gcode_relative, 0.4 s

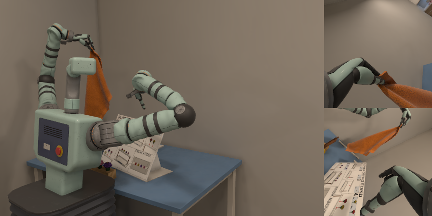R 368 -110 417, 42 18 -89, 40 84 36, 60, tips 13 -11 103, 13 88 104, 5 36 63. L 390 266 666, 54 -18 -82, -67 50 -55, 0, tips 13 -35 106, 13 -48 107, 5 -38 52. Base. Camera -813 -1287 746, 73 64 -21, 66 -75 -2

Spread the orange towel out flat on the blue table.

T1 G91 G1 X-1.3 Y1.5 Z1.5 A-0.1 B-0.1 C0.4 S60.0
T2 G91 G1 X-1.4 Y-1.5 Z1.2 A0.3 B0.0 C-0.2 S0.0
